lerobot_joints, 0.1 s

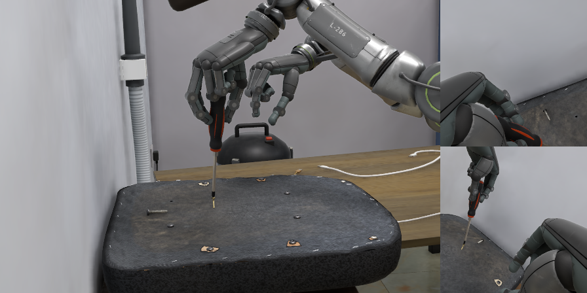R joints 48 12 80 48 -67 -18, 829 -81 373, 27 41 -87, 70 54 47, 14, tips 18 33 148, 18 78 149, 7 52 88, -12 48 79, -26 47 71. L joints 68 7 63 -13 -94 38, 891 181 424, 9 2 -100, -88 -47 -9, 19, tips 17 -36 147, 28 -71 148, 7 -75 149, -12 -49 68, -26 -49 61. Torso joints 480. Camera 677 1450 672, 16 -96 -23, -99 -15 -4
{"right_j1.pos": 47.8, "right_j2.pos": 11.9, "right_j3.pos": 80.4, "right_j4.pos": 47.9, "right_j5.pos": -67.2, "right_j6.pos": -18.3, "right_grip.pos": 13, "right_thumb_x.pos": 17.7, "right_thumb_y.pos": 32.7, "right_thumb_z.pos": 148.3, "right_index_x.pos": 18.2, "right_index_y.pos": 77.9, "right_index_z.pos": 149.3, "right_middle_x.pos": 7.2, "right_middle_y.pos": 52.1, "right_middle_z.pos": 88.3, "right_ring_x.pos": -11.7, "right_ring_y.pos": 48.0, "right_ring_z.pos": 78.9, "right_little_x.pos": -25.5, "right_little_y.pos": 46.6, "right_little_z.pos": 71.0, "left_j1.pos": 67.6, "left_j2.pos": 6.7, "left_j3.pos": 62.6, "left_j4.pos": -12.6, "left_j5.pos": -93.6, "left_j6.pos": 37.9, "left_grip.pos": 17, "left_thumb_x.pos": 16.8, "left_thumb_y.pos": -36.3, "left_thumb_z.pos": 147.3, "left_index_x.pos": 27.7, "left_index_y.pos": -71.2, "left_index_z.pos": 148.1, "left_middle_x.pos": 7.2, "left_middle_y.pos": -74.7, "left_middle_z.pos": 148.6, "left_ring_x.pos": -12.0, "left_ring_y.pos": -49.4, "left_ring_z.pos": 67.5, "left_little_x.pos": -25.8, "left_little_y.pos": -49.1, "left_little_z.pos": 60.9, "t1.pos": 480.2}

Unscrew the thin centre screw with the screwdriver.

{"right_j1.pos": 47.9, "right_j2.pos": 11.9, "right_j3.pos": 80.3, "right_j4.pos": 47.9, "right_j5.pos": -67.2, "right_j6.pos": -18.3, "right_grip.pos": 13, "right_thumb_x.pos": 18.0, "right_thumb_y.pos": 32.9, "right_thumb_z.pos": 148.3, "right_index_x.pos": 17.5, "right_index_y.pos": 78.4, "right_index_z.pos": 149.4, "right_middle_x.pos": 7.0, "right_middle_y.pos": 51.9, "right_middle_z.pos": 88.2, "right_ring_x.pos": -12.5, "right_ring_y.pos": 48.1, "right_ring_z.pos": 78.6, "right_little_x.pos": -25.4, "right_little_y.pos": 46.6, "right_little_z.pos": 71.4, "left_j1.pos": 72.4, "left_j2.pos": 2.4, "left_j3.pos": 52.2, "left_j4.pos": -26.8, "left_j5.pos": -101.6, "left_j6.pos": 61.1, "left_grip.pos": 4, "left_thumb_x.pos": 20.5, "left_thumb_y.pos": -60.5, "left_thumb_z.pos": 138.8, "left_index_x.pos": 26.1, "left_index_y.pos": -62.8, "left_index_z.pos": 145.4, "left_middle_x.pos": 6.6, "left_middle_y.pos": -61.4, "left_middle_z.pos": 142.9, "left_ring_x.pos": -12.0, "left_ring_y.pos": -49.8, "left_ring_z.pos": 66.6, "left_little_x.pos": -25.5, "left_little_y.pos": -49.5, "left_little_z.pos": 60.6, "t1.pos": 479.9}
